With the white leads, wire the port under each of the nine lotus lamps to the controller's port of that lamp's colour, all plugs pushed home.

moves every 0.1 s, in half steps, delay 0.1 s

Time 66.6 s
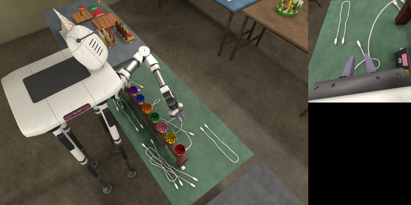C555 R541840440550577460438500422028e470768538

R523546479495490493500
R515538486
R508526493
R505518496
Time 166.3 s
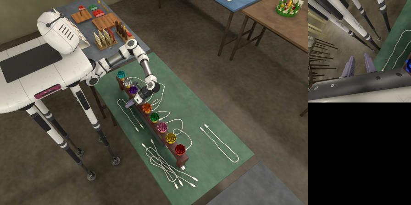C555 R443791444423562482515544588028e453747537

R500500500
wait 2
B500497500
B500494500
B501490500
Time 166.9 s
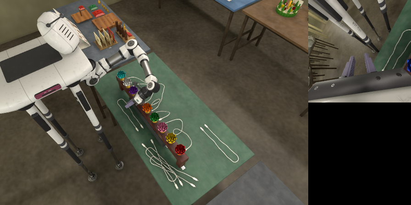C555 R443791444423562482515545588028e453747536

B502486500
B503482500
B503479500
B503476500
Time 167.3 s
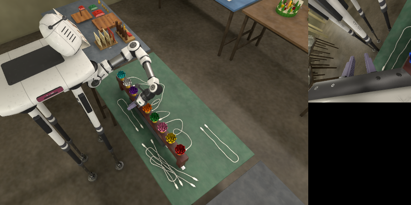C555 R448791439423562482515545588028e457747532

B503473500
B504470500
B504467500
B505465500
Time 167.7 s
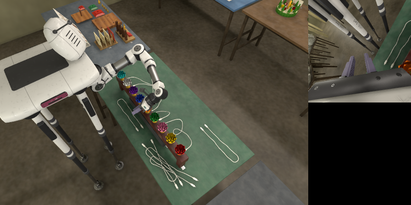C555 R457791428423562482515545588028e467747521

B505463500
B505461500
B505459500
B506457500
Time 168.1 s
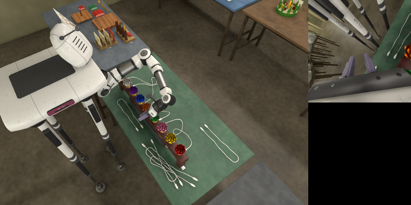C555 R469791416423562482515545588028e479747508

B506456500
B506456500
B506455500
B506455500
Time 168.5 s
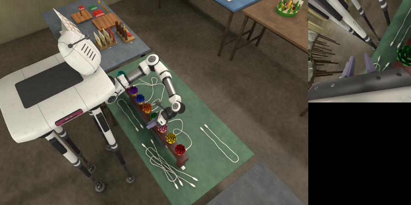C555 R481791404423562482515545588028e488747498

B505455500
B505456500
B506456500
B506457500
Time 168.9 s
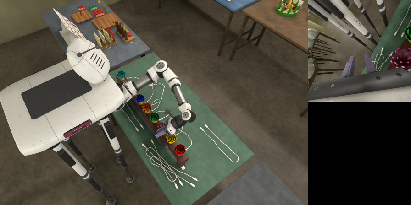C555 R494791389423562482515545588028e502747483

B505459500
B505461500
B505462500
B505464500
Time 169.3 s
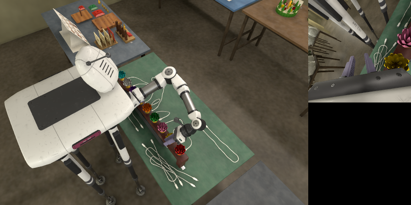C555 R506791376423562482515545588028e514747470

B504467500
B504470500
B504473500
B503476500
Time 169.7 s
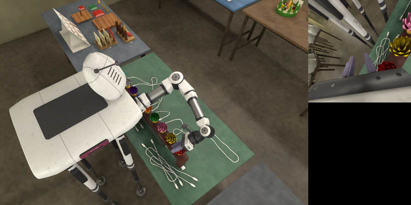C555 R515791366423562482515545588028e524747459

B502479500
B502482500
B502486500
B502490500
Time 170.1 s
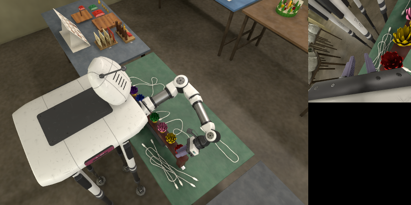C555 R521791359423562482515545588028e530747452

B501493500
hold
hold
hold
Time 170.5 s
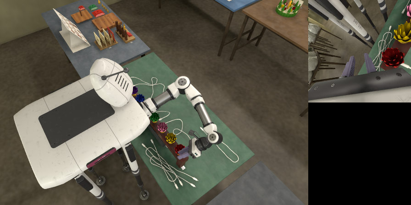C555 R523791357423562482515545588028e533747450

hold
hold
R494504485501504498500
R488510473500508496500
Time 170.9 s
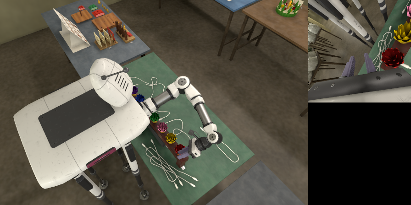C555 R522791356423562483516544588028e533747449

R485526462501514494500
R483542456505518491500
R484556452509522489500e531502421
R484566454512524486500e529500411
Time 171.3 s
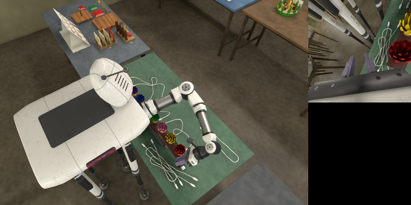C555 R519800347426567495530540587028e539748436

R483570461513528482500e525504411
R481572469511528481500e519508417
R479574484507528479500e512506433
R479578497504528477500e507504451
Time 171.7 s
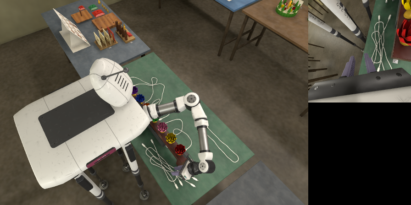C555 R516813341435574514550528582028e543750421

R479580504501530478500e505506455
R483578506504530481500e505512450
R495570502511530485500e505516434
R505564491518530489500
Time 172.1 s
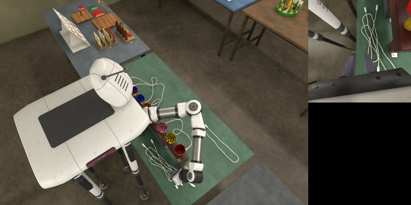C555 R512832342453582532572515567028e545753406

R514558480522526494500
R516554475524522498500
R517550478523518499500
R515548481520514502500
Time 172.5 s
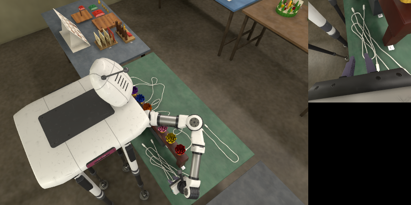C555 R515843338461577551583504556028e545759391

R511542488513508501500
R506534494509504500500
R501522498e496512486
R500514500e498504492
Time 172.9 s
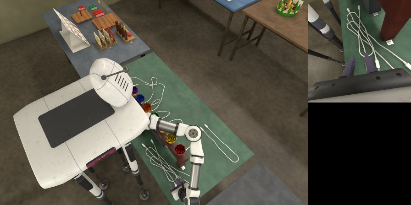C555 R517851335463571561586500552028e543768379

R500508500
R500504500
hold
hold
R494504506500500500491
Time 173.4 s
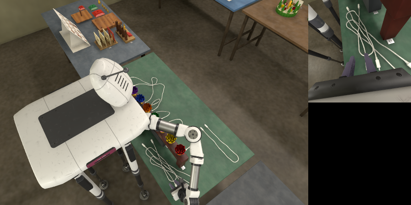C555 R517852336463571560586500552028e543768379

R488508514500502500500
R481516526500504500500
R476524535500506500500
R476528535500506500500
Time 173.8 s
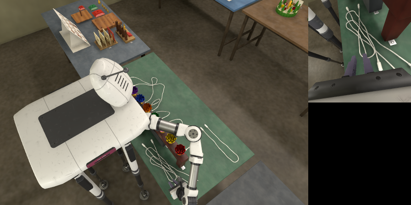C555 R514855339465571561587500550019e544769381

R480528532500504500500
R486526524500502500500e502504505
R490524517e501504503
R494518510
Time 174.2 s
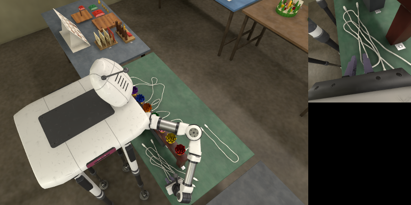C555 R510860345466571562588500548019e544771383

R496514507
R498510503
R498510503500500500480
hold
hold
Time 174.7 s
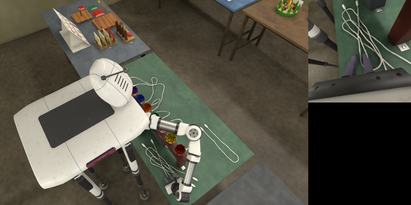C555 R509862347466571562588500548019e544772383

hold
hold
hold
hold
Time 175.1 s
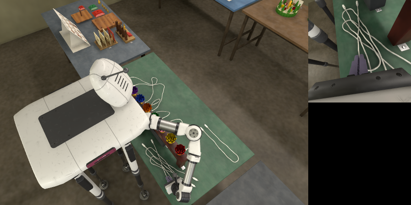C555 R509862347466570562588500548002e544772383

hold
R498502503
R498490503
R498470503499500502500
R499446502496500503500
R499428502495498504500
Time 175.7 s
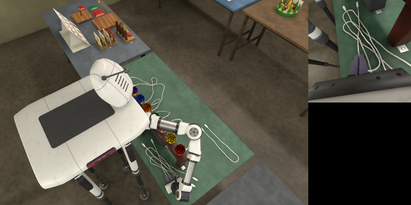C555 R509860347466571562588500548002e544770385

R499414502493496505500e504446539
R498408503490492510500e502442549
R495406504486488513500
R495408504483484514500
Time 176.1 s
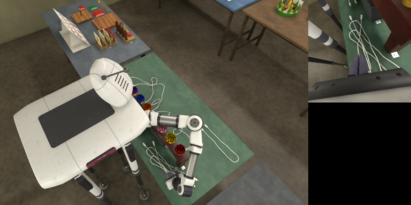C555 R508840347460573555586509551002e545756397

R495410504482478515500
R496416503483474518500e495474578
R496424503483472518500e492476580
R496432503486470517500e490484575
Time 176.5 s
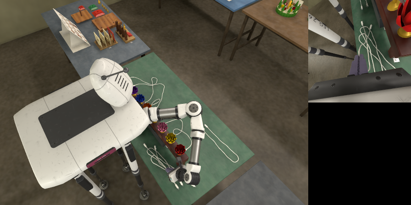C555 R507823348446575539576523560002e545751410

R496438503486470517500e489494576
R496442503487470518500e488500571
R496444503489470519500e486502570
R496446503489470519500e484506565
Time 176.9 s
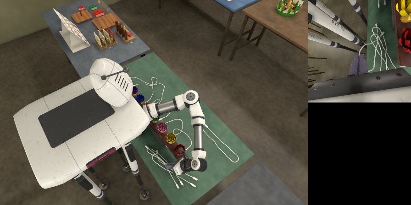C555 R507809349431571517557539572002e542749426

R497446501491470520500e484508562
R497446501490470522500e482508561
R497444501490470522500
R496440503490470522500
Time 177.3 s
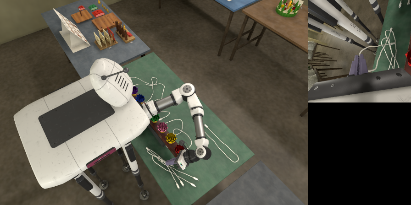C555 R506797349420560495534551579002e538750440

R498436503488472521500e473510560
R498432503489476519500e472504553
R495430504488478516500e473504549
R497430505488480514500e474504543
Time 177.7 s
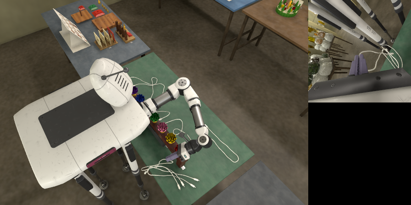C555 R505783349416547473508561579002e533751452

R498430503488482514500e475500536
R498428503488482514500e475504536
R498426503488482514500e474502534
R497424505488484514500e474502534
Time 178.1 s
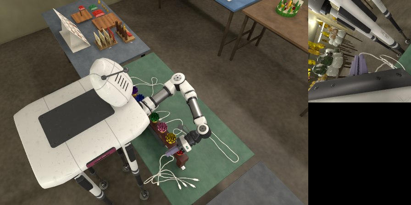C555 R505768350417535457491568573002e527751461

R496424507488484514500e474500529
R497430505490486513500
R498442503492490509500
R499460502494492506500
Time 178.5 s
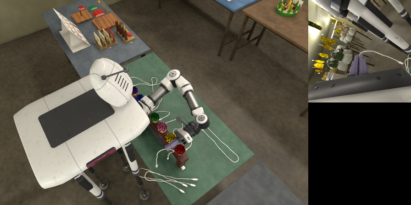C555 R504752351420524445476572565002e521751467

R501474503495494504500
R499486502
R500496500499500502500
hold
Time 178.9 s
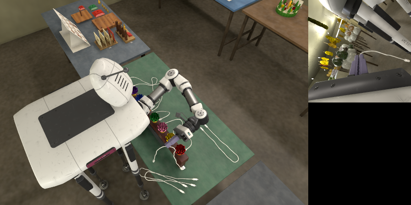C555 R504745352422519440471573561002e520752469

hold
hold
hold
hold
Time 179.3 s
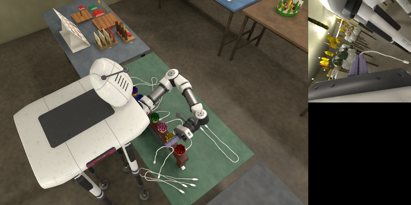C555 R504745352422519441471573561002e520752469

hold
hold
hold
hold
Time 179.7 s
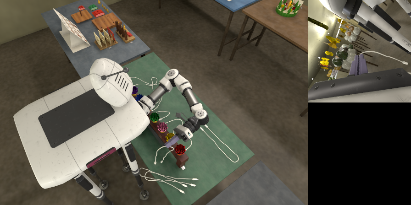C555 R504745352422519441471573561002e520752469

hold
hold
hold
hold
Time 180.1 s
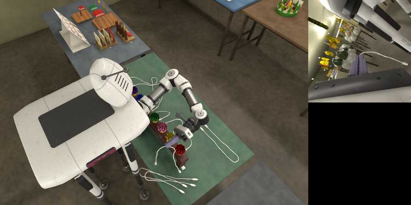C555 R504745352422519441471573561002e520752469

hold
hold
hold
hold
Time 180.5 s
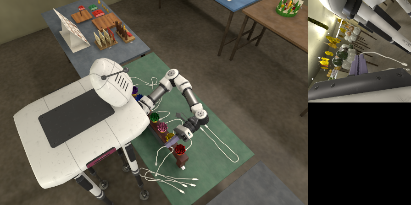C555 R504745352422519441471573562002e520752469

hold
hold
hold
hold
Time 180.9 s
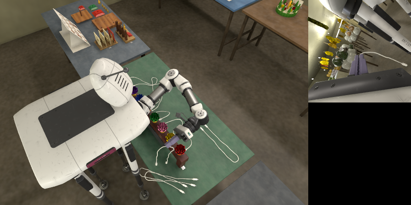C555 R504745352422519441471573561002e520752469

hold
hold
hold
hold
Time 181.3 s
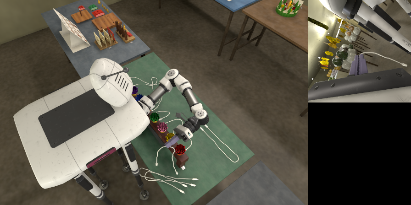C555 R504745352422519441471573561002e520752469

hold
hold
hold
hold
